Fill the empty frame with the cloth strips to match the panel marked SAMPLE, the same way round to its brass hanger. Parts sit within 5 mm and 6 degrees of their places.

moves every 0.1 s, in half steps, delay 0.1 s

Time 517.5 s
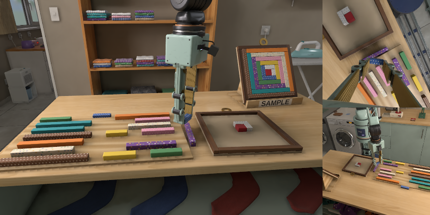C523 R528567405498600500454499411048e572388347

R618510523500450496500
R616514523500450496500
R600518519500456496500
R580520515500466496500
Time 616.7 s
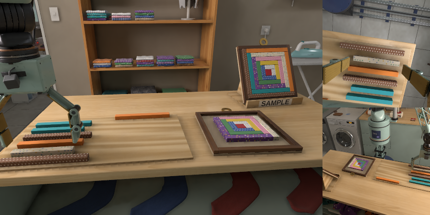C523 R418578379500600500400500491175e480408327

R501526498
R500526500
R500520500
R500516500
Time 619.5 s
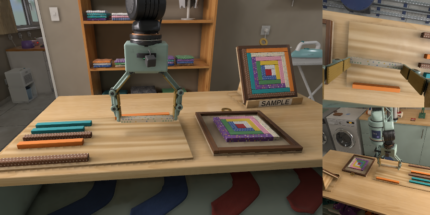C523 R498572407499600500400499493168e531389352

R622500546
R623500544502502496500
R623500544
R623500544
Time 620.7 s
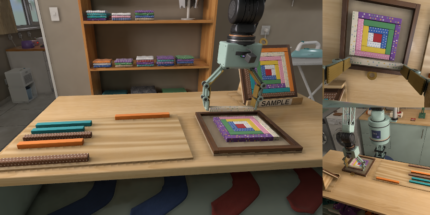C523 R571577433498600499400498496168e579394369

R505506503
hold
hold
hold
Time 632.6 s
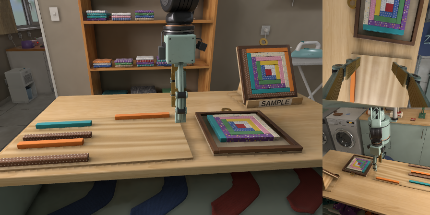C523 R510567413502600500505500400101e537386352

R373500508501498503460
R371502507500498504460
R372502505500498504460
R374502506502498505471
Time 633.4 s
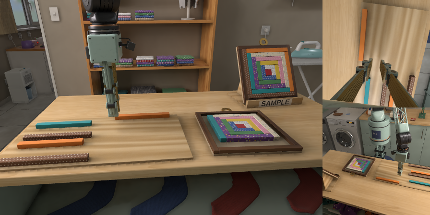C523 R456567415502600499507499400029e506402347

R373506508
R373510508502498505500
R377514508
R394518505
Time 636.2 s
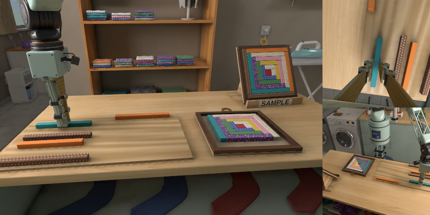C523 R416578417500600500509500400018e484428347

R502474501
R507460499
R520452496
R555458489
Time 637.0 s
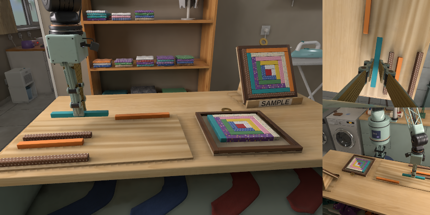C523 R440566413498600502508502400018e499404344

R624498475
R624500475496502496500
R624500475
R626500476
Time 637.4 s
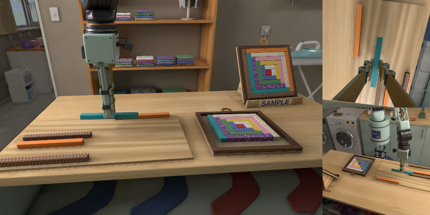C523 R467566407498600501507501400018e513392344

R625500478
R623500477498502495500
R623500477
R624500475
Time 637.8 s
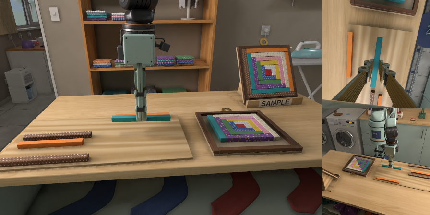C523 R494566402498600501506501400018e528383344

R626500476
R626500476
R623500477497502496500
R623502477
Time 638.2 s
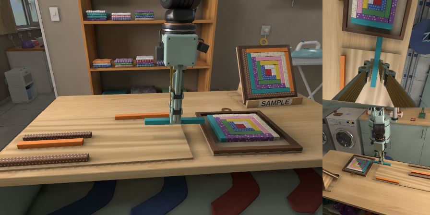C523 R520566397498600501506501400018e543377345

R625502478
R626502476
R624504475
R624512475498502495500
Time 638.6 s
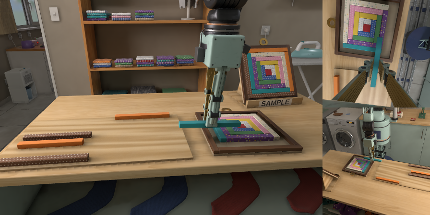C523 R547566392498600501506501400018e560373347

R621516478
R606518481
R583518486
R550516489
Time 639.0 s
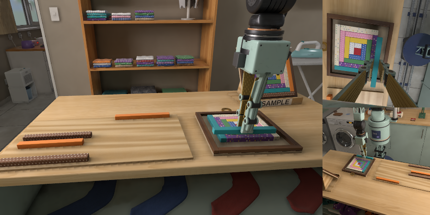C523 R569570387498600500505500400018e575373350

R524512496
hold
hold
hold
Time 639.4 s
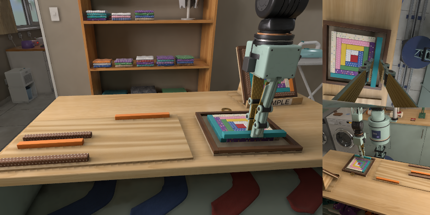C523 R572571387500600500505500400018e576374351

hold
R501510503
R503516504
R502520505
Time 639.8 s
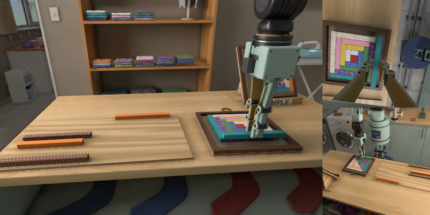C523 R573573387500600500505500400018e576376353

R500516504502500501500
R500512504
R500510504
hold
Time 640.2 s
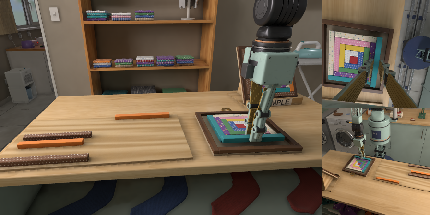C523 R573576388500600500505500400018e576378355

R499504502500500500510
R500502500500500500507
hold
hold
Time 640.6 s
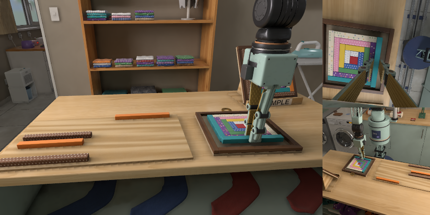C523 R573576388500600500505500400025e576378356

hold
hold
R500492500
R498482499
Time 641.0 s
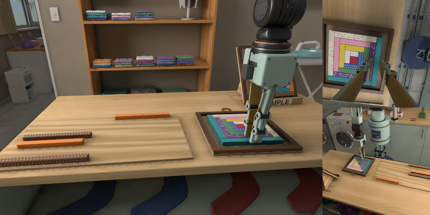C523 R573576388500600500505500400026e576378355

R491472500
R478468500500500500504
R442470500
R404478499
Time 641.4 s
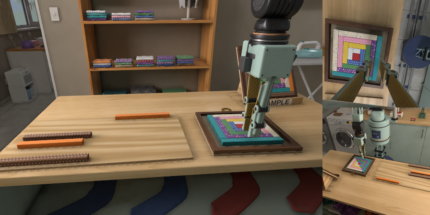C523 R567570388500600501505501400030e572373350

R377488501
R370494500
R367496498499498502500
R365500497
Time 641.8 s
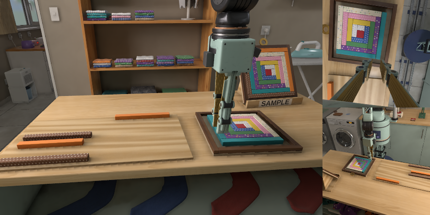C523 R540568388502600500505500400030e552374346

R364500499500498504500
R367502498
R367502498
R365500497500498504500
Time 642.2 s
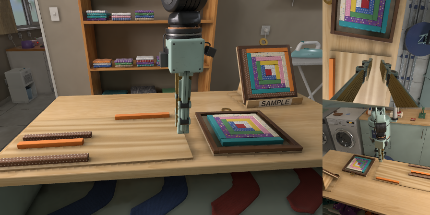C523 R511568388502600500506500400030e534377341

R364500499
R366502500
R366502500
R367500498499498506500
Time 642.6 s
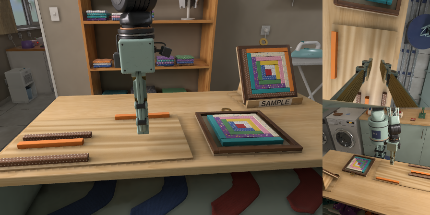C523 R482567388502600500506500400030e517383337

R367502498
R366502500500498504500
R364504499
R366506500
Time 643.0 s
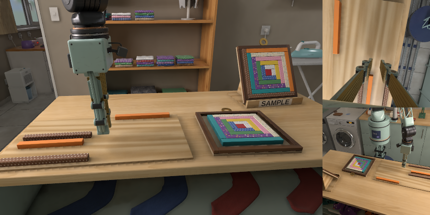C523 R453568387502600500508499400030e502391333

R369510499
R370512500502498505500
R386516501
R412518501
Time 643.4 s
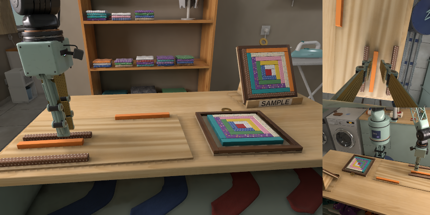C523 R426570387503600500509499400030e487403330

R448514501
R477508502
R493506501
hold
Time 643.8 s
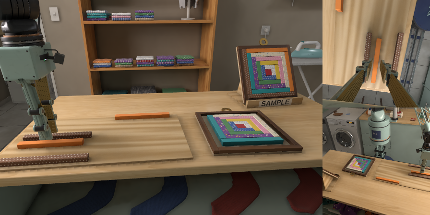C523 R419572387501600500509500400030e483407330

hold
hold
R501508503
R501518503
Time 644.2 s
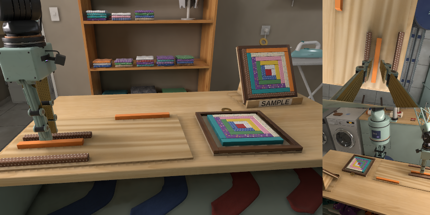C523 R419572387500600500509500400030e483407330

R502524501
R500524500
R500520500
R499514502
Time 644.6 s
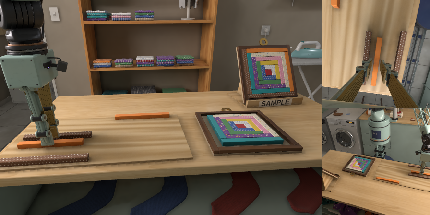C523 R419578387500600500509500400030e482410332

R500508500
hold
hold
R500500500500500500481
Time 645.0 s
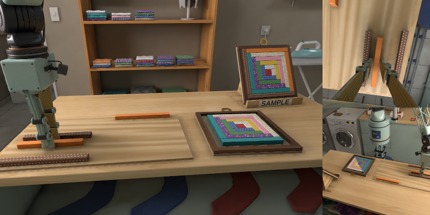C523 R419579387500600500509500400029e482411332

hold
hold
hold
hold
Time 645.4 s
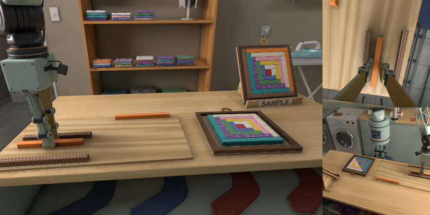C523 R419579387500600500509500400018e482411332

hold
R500498500
R500488500
R502474501
R509460500500502500500
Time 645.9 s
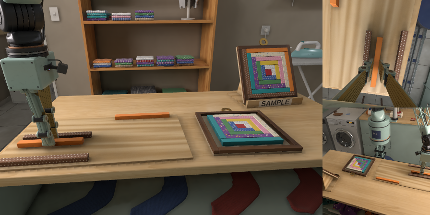C523 R419576387500600500509500400018e483409331

R521454502500506500500
R556458508498514499500
R596468514498524499500
R621480518497530501500
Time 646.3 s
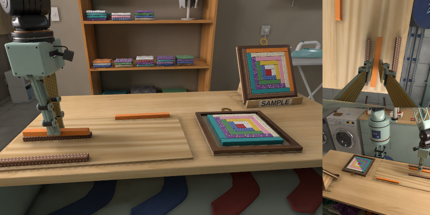C523 R431568389500600501498501400018e491399331

R631488516498534499500
R631496516497534496500
R631500516498534495500
R631500519498532495500
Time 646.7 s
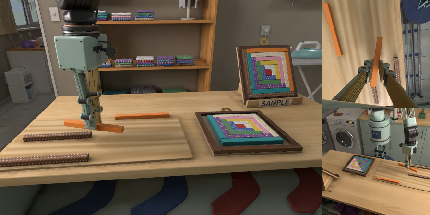C523 R459566392498600501473500404018e507389336

R632500517497532496500
R632500517497534496500
R632500517500534496500
R631500519500534496500
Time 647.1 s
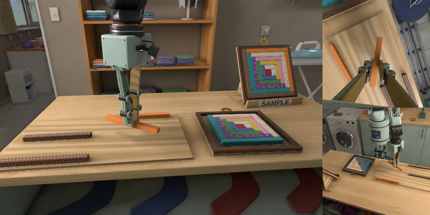C523 R487566396498600500450499413018e523383341

R632500517498534495500
R631502519498534495500
R630502518500534496500
R631500516500534496500
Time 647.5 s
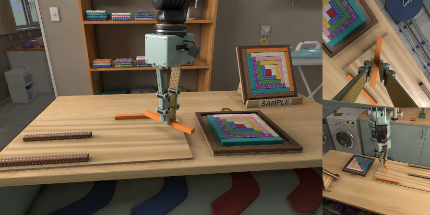C523 R515566400498600500430499429018e540379346

R632500517500534496500
R631500519499532497500
R631500519499532497500
R634502518498534495500
